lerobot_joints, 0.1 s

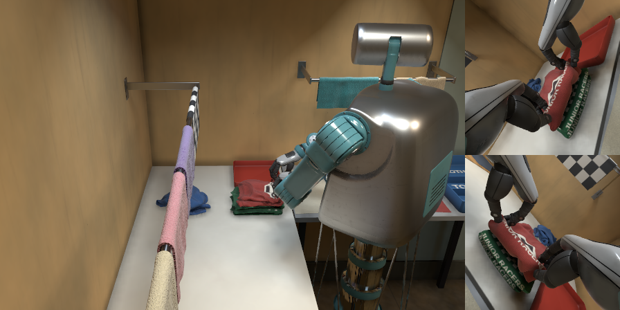R joints 23 31 -36 83 72 -39 -51, 492 -146 87, 22 20 -96, 52 80 29, 4, tips 16 40 123, 22 59 125, 4 59 125. L joints 36 -6 -85 77 -18 -99 92, 400 -44 87, 21 19 -96, -94 -22 -26, 1, tips 16 -41 123, 23 -58 126, 4 -57 125. Torso joints 418. Base. Camera -419 1155 986, 60 -66 -45, -74 -67 0
{"right_j1.pos": 23.2, "right_j2.pos": 31.0, "right_j3.pos": -35.8, "right_j4.pos": 83.1, "right_j5.pos": 72.0, "right_j6.pos": -39.0, "right_j7.pos": -50.6, "right_grip.pos": 4, "right_thumb_x.pos": 15.9, "right_thumb_y.pos": 40.2, "right_thumb_z.pos": 122.8, "right_index_x.pos": 22.5, "right_index_y.pos": 58.5, "right_index_z.pos": 125.1, "right_middle_x.pos": 3.9, "right_middle_y.pos": 58.9, "right_middle_z.pos": 125.0, "left_j1.pos": 36.3, "left_j2.pos": -5.9, "left_j3.pos": -85.5, "left_j4.pos": 76.9, "left_j5.pos": -18.4, "left_j6.pos": -98.6, "left_j7.pos": 91.6, "left_grip.pos": 1, "left_thumb_x.pos": 15.9, "left_thumb_y.pos": -40.9, "left_thumb_z.pos": 123.2, "left_index_x.pos": 22.9, "left_index_y.pos": -57.9, "left_index_z.pos": 125.9, "left_middle_x.pos": 4.4, "left_middle_y.pos": -56.8, "left_middle_z.pos": 125.1, "t1.pos": 418.0, "forward.pos": 0.0, "left.pos": 0.0, "turn_left.pos": 0.0}

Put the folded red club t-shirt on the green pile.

{"right_j1.pos": 23.2, "right_j2.pos": 30.7, "right_j3.pos": -36.3, "right_j4.pos": 81.7, "right_j5.pos": 71.7, "right_j6.pos": -39.2, "right_j7.pos": -50.9, "right_grip.pos": 0, "right_thumb_x.pos": 17.6, "right_thumb_y.pos": 58.5, "right_thumb_z.pos": 114.7, "right_index_x.pos": 20.6, "right_index_y.pos": 43.6, "right_index_z.pos": 119.1, "right_middle_x.pos": 4.3, "right_middle_y.pos": 51.9, "right_middle_z.pos": 121.9, "left_j1.pos": 35.4, "left_j2.pos": -6.5, "left_j3.pos": -85.5, "left_j4.pos": 74.9, "left_j5.pos": -18.5, "left_j6.pos": -96.9, "left_j7.pos": 92.5, "left_grip.pos": 0, "left_thumb_x.pos": 17.4, "left_thumb_y.pos": -60.2, "left_thumb_z.pos": 115.1, "left_index_x.pos": 20.1, "left_index_y.pos": -41.8, "left_index_z.pos": 119.4, "left_middle_x.pos": 4.8, "left_middle_y.pos": -50.0, "left_middle_z.pos": 121.6, "t1.pos": 418.0, "forward.pos": 0.0, "left.pos": 0.0, "turn_left.pos": 0.0}
